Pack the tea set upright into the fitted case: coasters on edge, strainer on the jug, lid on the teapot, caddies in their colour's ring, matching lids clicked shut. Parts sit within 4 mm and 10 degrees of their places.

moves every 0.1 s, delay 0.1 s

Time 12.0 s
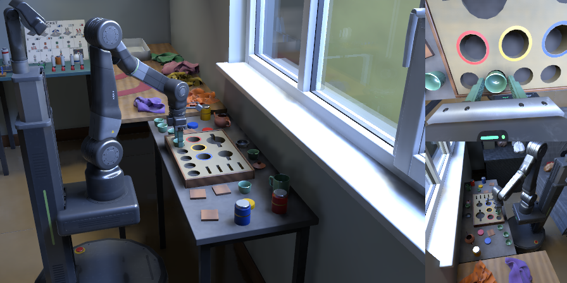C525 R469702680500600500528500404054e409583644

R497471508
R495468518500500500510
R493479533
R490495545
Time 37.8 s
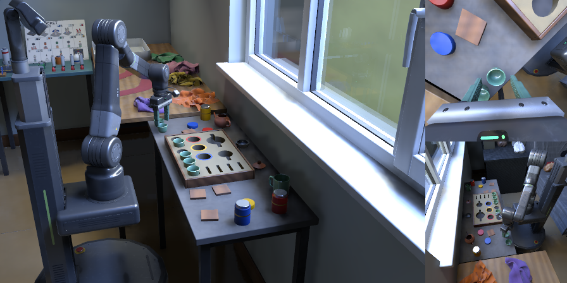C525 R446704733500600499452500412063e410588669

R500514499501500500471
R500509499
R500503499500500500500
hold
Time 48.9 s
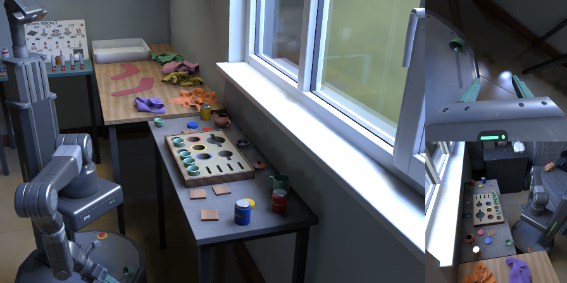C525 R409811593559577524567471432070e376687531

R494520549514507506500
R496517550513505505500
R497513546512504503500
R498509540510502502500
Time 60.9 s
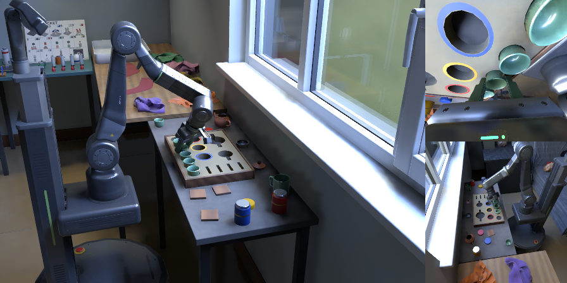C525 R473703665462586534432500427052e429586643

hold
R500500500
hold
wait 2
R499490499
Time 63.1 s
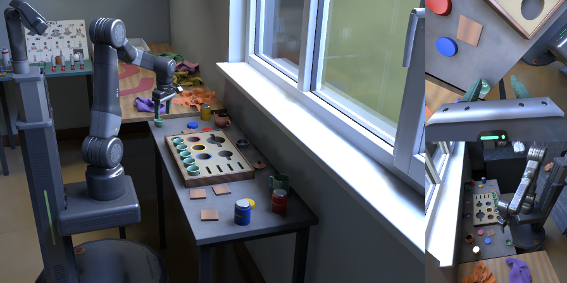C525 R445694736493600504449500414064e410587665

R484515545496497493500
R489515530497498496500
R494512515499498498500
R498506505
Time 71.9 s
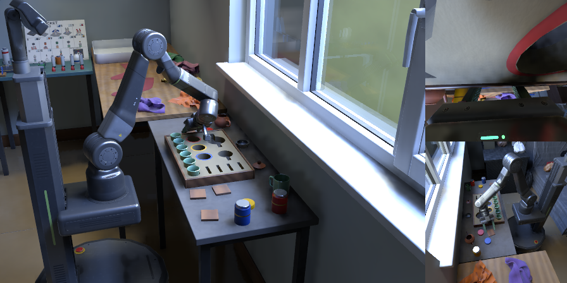C525 R478711727464567565413500451063e447597666

hold
hold
R499499500
hold
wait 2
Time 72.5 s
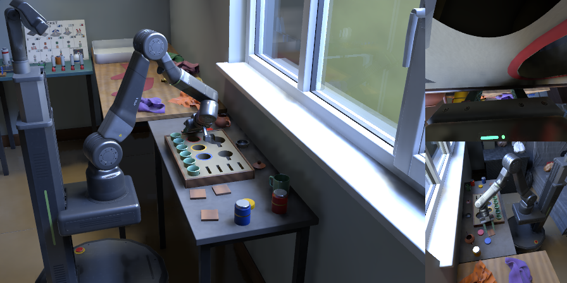C525 R478711727464567565413500451055e447597666

R499490499
R500479498500500499500
R505469489499497496500
R510463478497493492500
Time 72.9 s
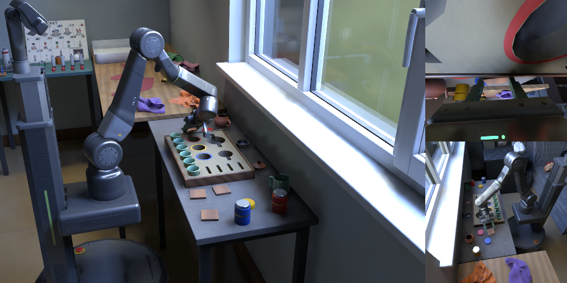C525 R479704726464569564414502450055e442594662

R517468465495489486500
R522478456493486481500
R524485452492484479500
R525488451492484479500
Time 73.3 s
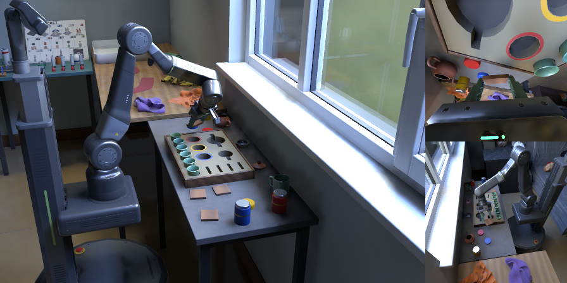C525 R488693708473582550428517433055e433589653

R526490450492484479500
R527492450492484479500
R527493450492484479500
R527495450492484479500
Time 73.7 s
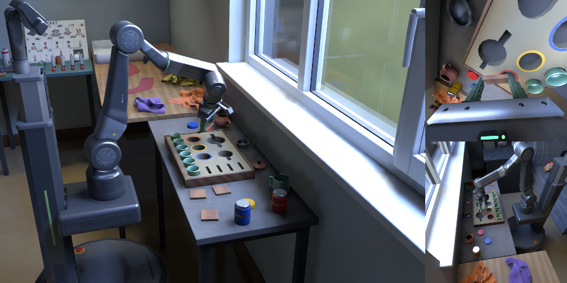C525 R500689686490593536454528416055e428586647

R528496449492484479500
R528496450492484479500
R528497450492484478500
R528498450492484478500
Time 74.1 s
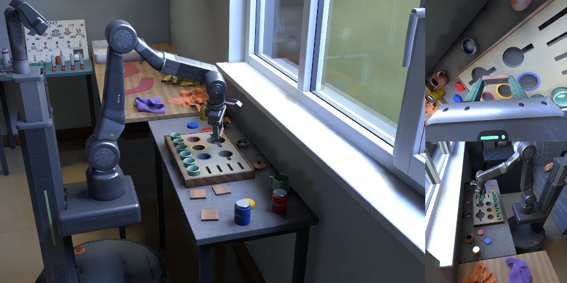C525 R513687665513596526485528405055e425585642

R529499450492484479500
R529501451492484479500
R528504452492484479500
R526506455492486480500
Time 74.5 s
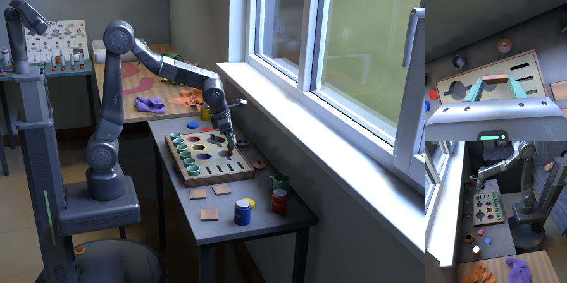C525 R526687644537590522516517403055e425585638

R518509468495490486500
R509510482497495493500
R503507493
hold
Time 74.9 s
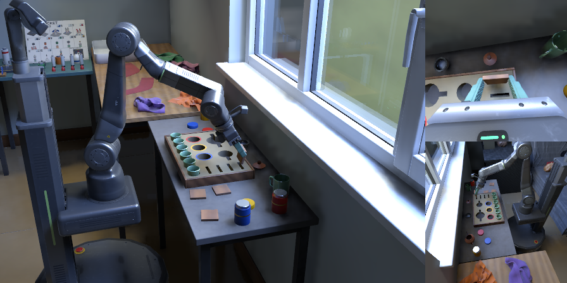C525 R531690634546586522527510404055e429586636

hold
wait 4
R500500501
hold
hold
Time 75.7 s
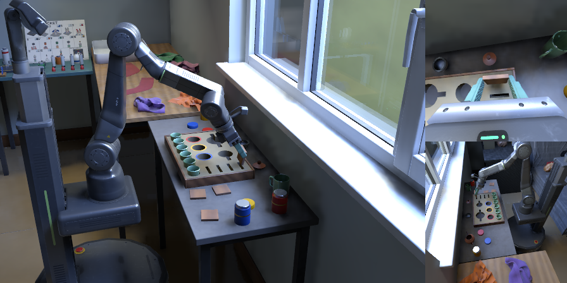C525 R531691635546586522527510404055e430586636

hold
R499504500500500499500
R499509499
R499510499
R500508500
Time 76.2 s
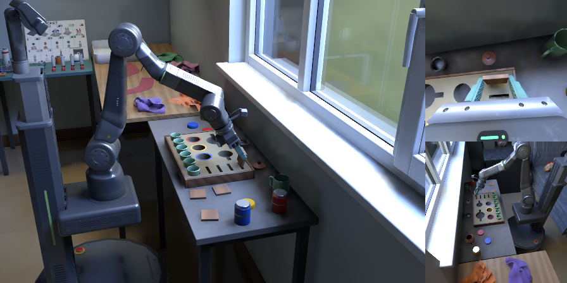C525 R531694634547586522527509404055e431586636

R501505499500500499500
R501503499500500496500
R498504500499500491500
R495506501497500486500
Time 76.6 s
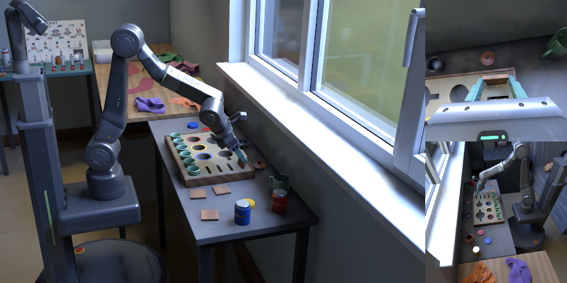C525 R531696634553582521528507404055e431587636

R494509501497500487500
R494511501498500490500
R496510500
R498508500
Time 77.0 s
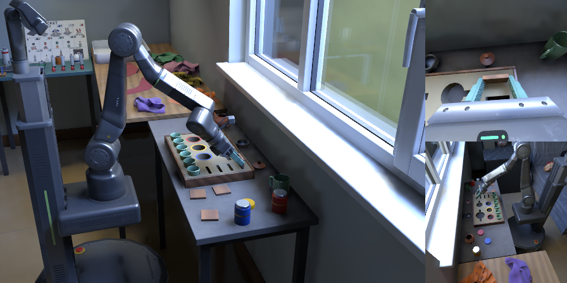C525 R530700635565574519528500404055e431586636

hold
hold
R499500500500500500500
hold
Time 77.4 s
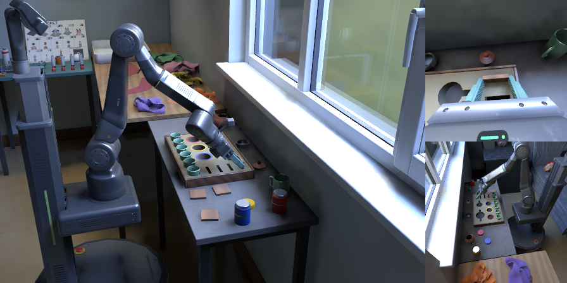C525 R530702635565574519528500404055e432587636

hold
R499499500500500500510
hold
hold
hold
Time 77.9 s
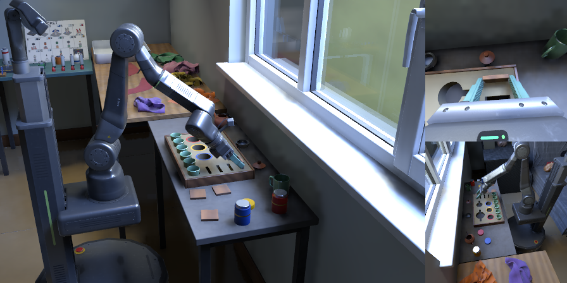C525 R530702635565574519528500404065e432587635

R499500500
hold
hold
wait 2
R499490500
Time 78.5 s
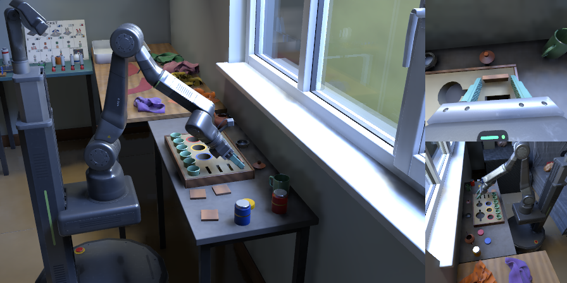C525 R529702635565574519528500404065e432587635

R499479499500500501500
R494469494499500507500
R488465488497501515503
R481471479495503522500
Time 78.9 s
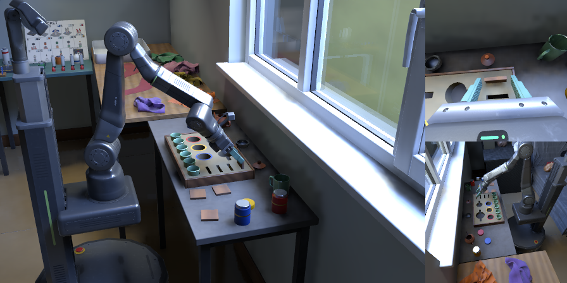C525 R528692633559579518528501404065e422584636

R476483472494503527500
R473492468494503530500
R472497467495504530500
R471502468495504530500
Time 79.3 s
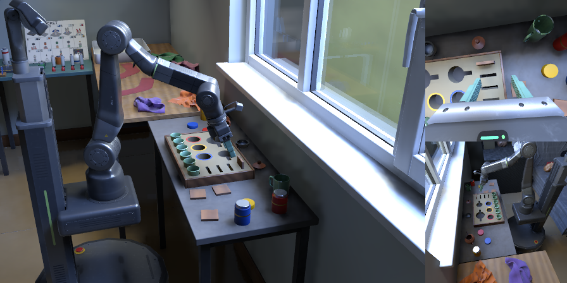C525 R517685620523597508523503403068e425585634

R470507468494503531500
R471511469494502531500
R473515471495502531500
R474519474495503531500
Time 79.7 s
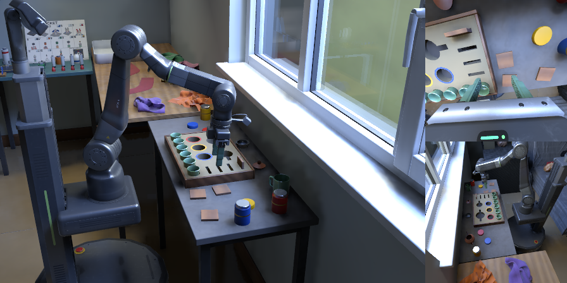C525 R505688606479598499517503401068e441590631

R477523477495503530500
R481527482495503530500
R484529487495503529500
R490525493496502521500
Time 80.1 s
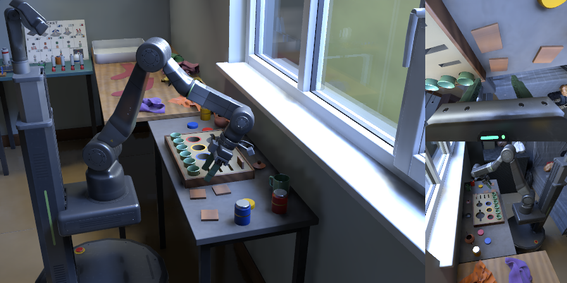C525 R496698596438578494511501401068e464603626

R494518498498501511500
R497508500499500504500
hold
R499500501500500500500
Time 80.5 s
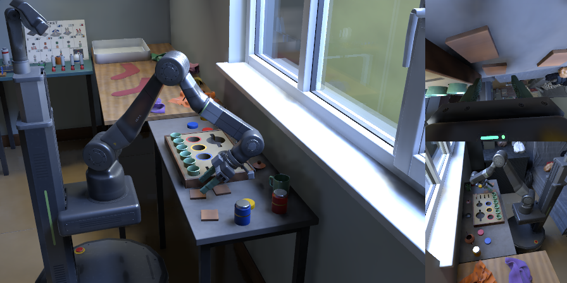C525 R494705595426567493509499400068e470608625

hold
hold
hold
R500505501
R500511501
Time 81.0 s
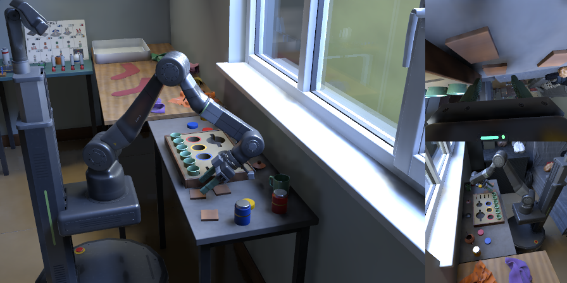C525 R494705595426567493509499400068e471608625

R499514501
R499512501500500500477
R499507500
hold
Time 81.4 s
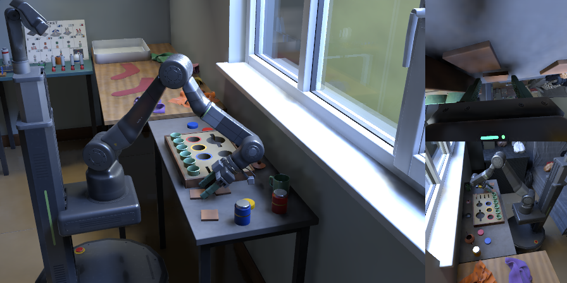C525 R494711595426567493509499400068e474611625

hold
hold
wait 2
R499491501
R500480502501500498500
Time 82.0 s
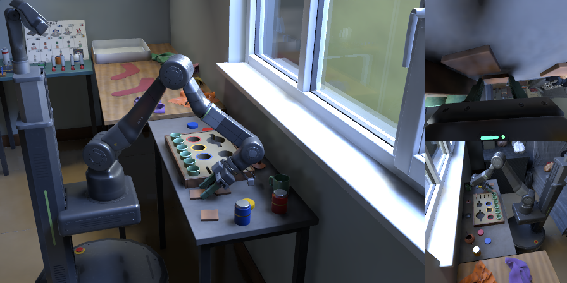C525 R494710595426567493509500400055e473610625

R503470505503499489500
R507464509504498480500
R511467515506498474500
R515474520507499472500
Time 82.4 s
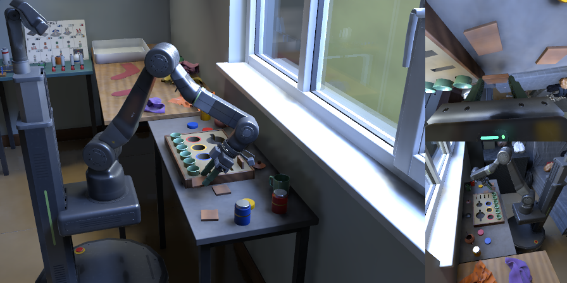C525 R498696599446584496512503401055e456597628

R518480524507498471500
R520483527507498471500
R521487530507498471500
R522490531507498471500
